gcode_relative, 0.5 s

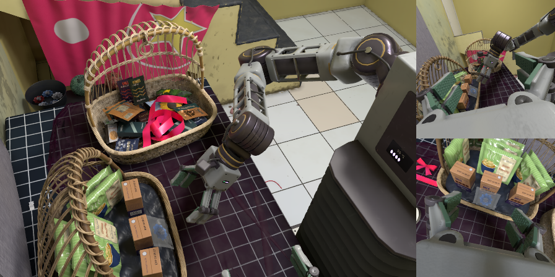R 558 -172 190, 64 5 -77, 3 -100 -4, 99. L 513 78 350, -5 -100 -7, -99 5 11, 112. Camera 709 274 953, -26 -61 -75, -94 35 4

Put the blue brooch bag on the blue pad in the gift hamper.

M2
